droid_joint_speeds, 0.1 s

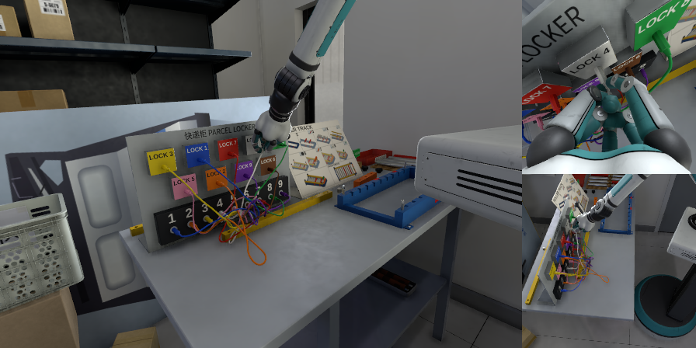R joints -30 33 108 77 -12 101, 672 292 234, 67 15 -73, -63 -40 -66, 25, tips 0 17 121, 9 -8 147, -15 -21 74, 13 -15 97, -9 -7 147. Torso joints 765. Base. Camera -131 503 386, 94 -23 -27, -26 -96 -7

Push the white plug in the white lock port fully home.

[0.00, -0.01, 0.01, 0.00, 0.00, 0.00, 0.80, 0.000, 0.000, 0.000, -0.027, 0.041, -0.022, 0.000, 0.000, 0.000, 0.000, 0.000, 0.000, 0.025, 0.041, -0.023, 0.000, 0.000, 0.000, 0.00]
